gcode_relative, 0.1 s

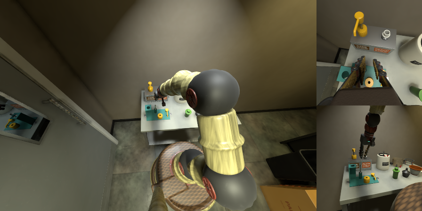R 582 -19 203, 49 -2 -87, -4 -100 0, 26. Camera 43 168 933, 52 -18 -83, -33 -94 0

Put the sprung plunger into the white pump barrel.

G91 G1 X-13.1 Y8.8 Z-12.2 A0.0 B-1.7 C0.8 S25.6
